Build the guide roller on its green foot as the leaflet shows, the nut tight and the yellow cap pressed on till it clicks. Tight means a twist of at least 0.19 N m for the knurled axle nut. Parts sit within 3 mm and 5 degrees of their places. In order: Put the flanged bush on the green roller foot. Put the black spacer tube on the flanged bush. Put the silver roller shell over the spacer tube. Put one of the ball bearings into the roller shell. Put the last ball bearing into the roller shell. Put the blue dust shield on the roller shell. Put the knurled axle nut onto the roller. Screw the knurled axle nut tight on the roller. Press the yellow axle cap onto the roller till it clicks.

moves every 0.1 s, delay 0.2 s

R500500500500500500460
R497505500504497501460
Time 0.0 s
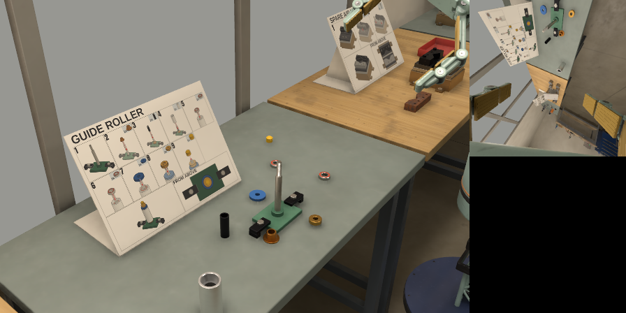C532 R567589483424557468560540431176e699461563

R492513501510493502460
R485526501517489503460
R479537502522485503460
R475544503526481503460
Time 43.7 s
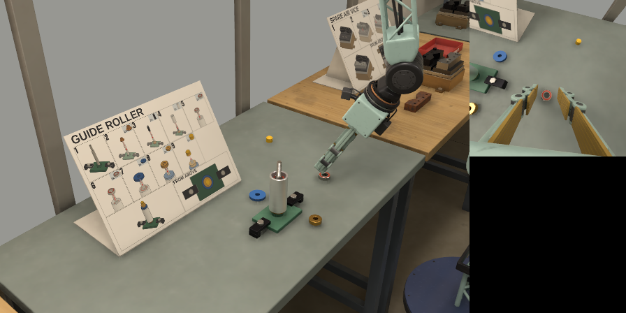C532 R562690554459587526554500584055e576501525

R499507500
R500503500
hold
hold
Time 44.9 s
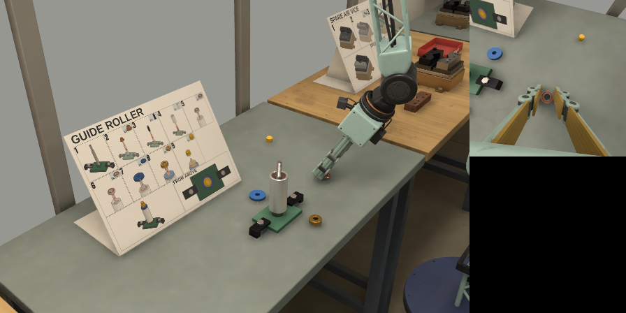C532 R560697555459587527554500584033e572507525

R504490496500499500500
R507480491500497500500
R502468484500492500500
R493460478500487500500
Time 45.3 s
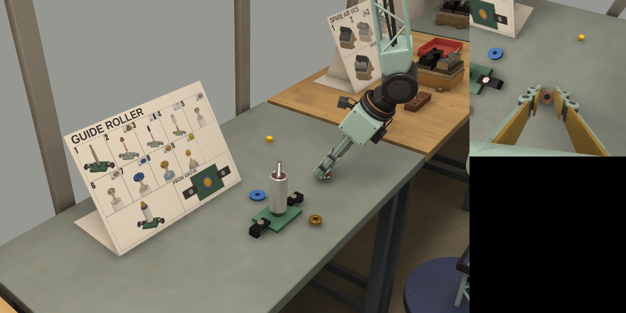C532 R561695555459587526554500584032e573506525

R483457475500484499500
R476458474500482500500
R471460474499481500500
R469461474498481500500
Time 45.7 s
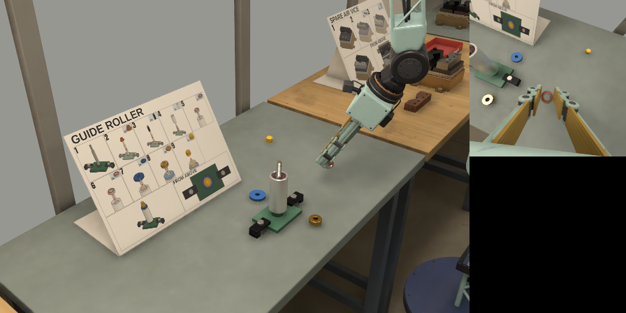C532 R559680546455587520540499592032e585489525

R468462474498481500500
R467465472499480500500
R465470469499480501500
R465476467498481501500
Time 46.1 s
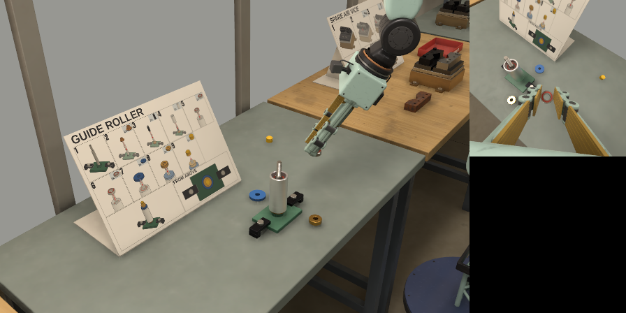C532 R547664535452587508514499599032e599473532

R464483464498481501500
R465488463498481500500
R470494469498484501500
R478498477498489501500
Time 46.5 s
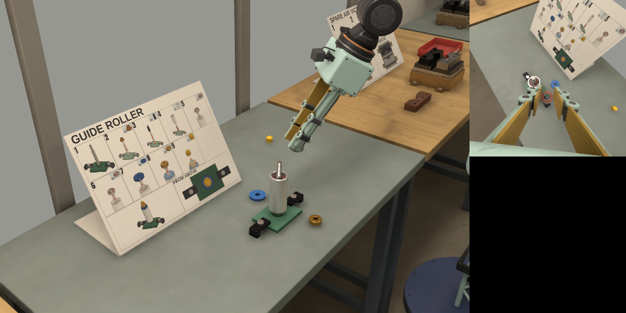C532 R533654521452588495487499599032e605466535

R486500486498493502500
R493500493499496501500
R497500498
hold
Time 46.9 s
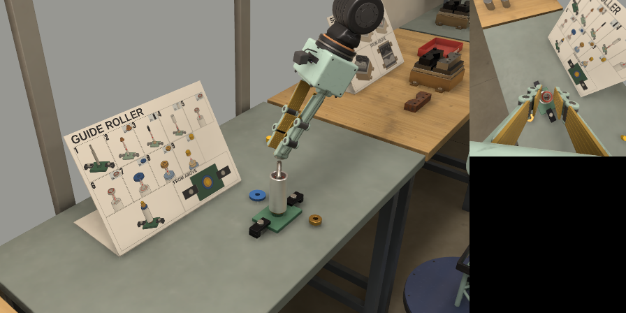C532 R524652511454588487471499596032e603468535

hold
R499507500
R499514500
R499523499
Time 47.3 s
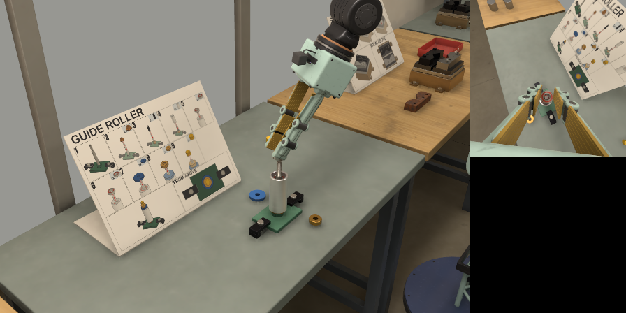C532 R523652510453587485470500595032e603468535

R501526500
R500523500
R500517500
R500510500
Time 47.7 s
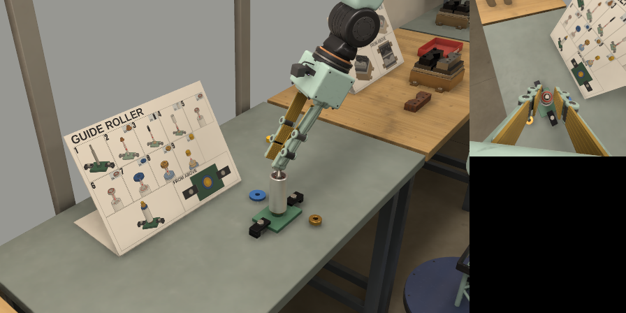C532 R523659510454587485470500595032e597474533

R501507500
hold
R500501500
hold
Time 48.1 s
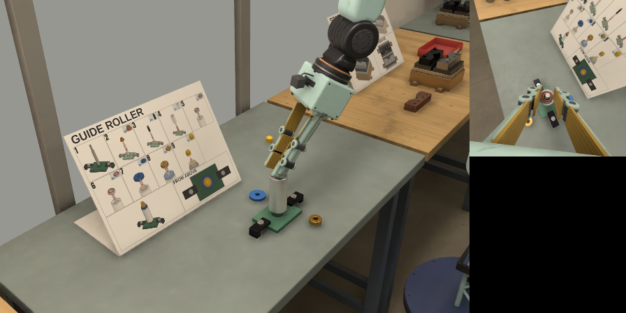C532 R523666510453587485470500595032e593478532

hold
R499500500500500500519
hold
R500500500
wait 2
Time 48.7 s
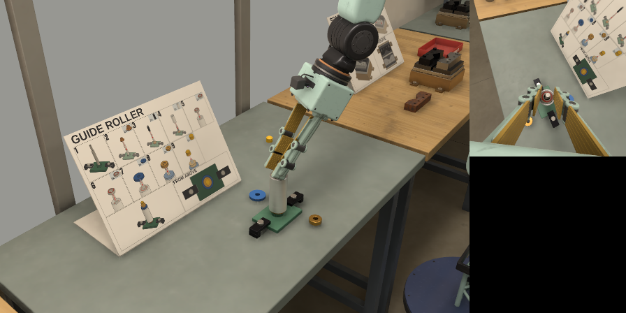C532 R523666510454587485470500595032e593478532

hold
hold
hold
R500498500
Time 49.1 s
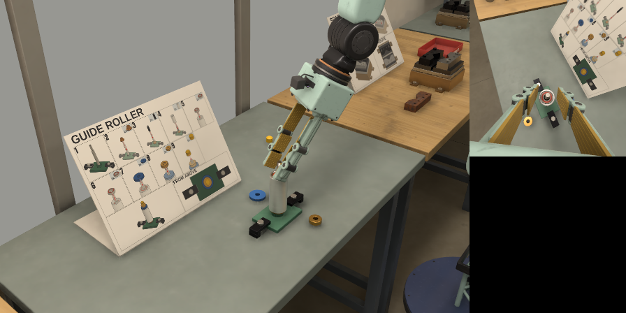C532 R523666510454587485470500595052e593478532

R500490500
R500478501
R500464502
R498455506500501500500
R494459518500503500500
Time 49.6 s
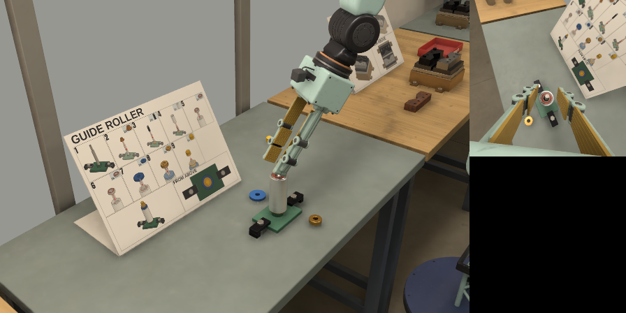C532 R523662510453587485470500595052e596475533

R490471532500505501511
R486496540499506501500
R486517541499507502500
R488537533500506502500
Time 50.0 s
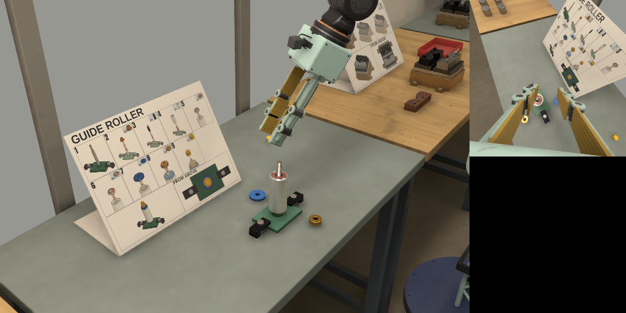C532 R520645519452587487474500597056e606464541

R492546524501504502500
R496551514501502502500
R498554507
R500554503
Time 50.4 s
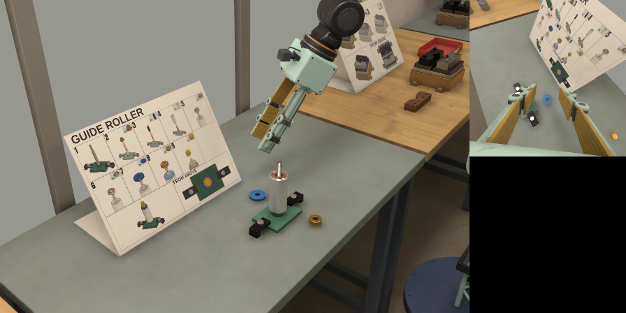C532 R516660532450586490481501598063e595473547

R501551500
R501542500500501501500
R501531500
R501518500
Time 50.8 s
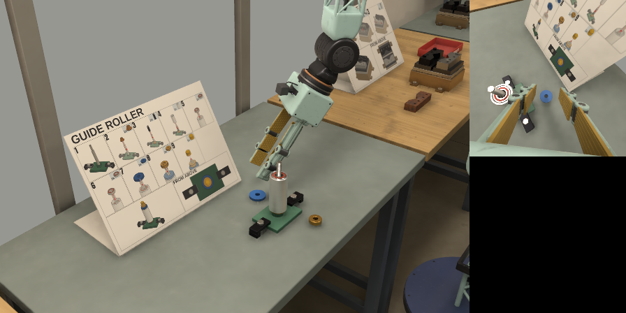C532 R515682533449585490481500598063e579491545

R501509500
hold
hold
R500500500
